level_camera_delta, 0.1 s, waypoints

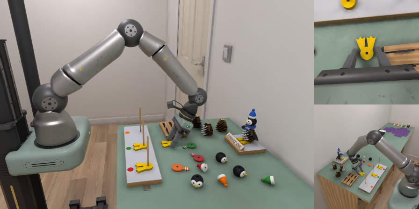R 63 470 794, -46 88 -8, -18 0 98, 48. Base. Camera 485, 0 35 94, 100 0 0

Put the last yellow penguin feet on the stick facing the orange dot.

R500499500500499500452 B500500500
